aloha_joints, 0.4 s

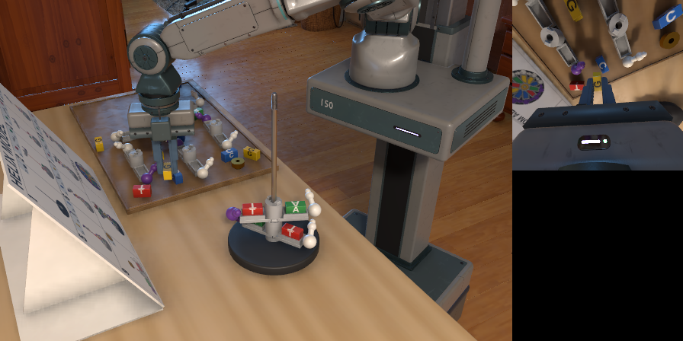R joints -28 66 -68 98 67 67 72, 579 -133 57, 0 0 -100, -73 68 0, 14. Torso joints 490. Camera 1116 574 598, -63 -57 -54, -67 75 -1
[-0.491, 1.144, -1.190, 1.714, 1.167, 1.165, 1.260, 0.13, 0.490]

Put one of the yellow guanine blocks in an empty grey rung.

[-0.437, 1.001, -1.200, 1.899, 1.086, 1.094, 0.794, 0.00, 0.490]
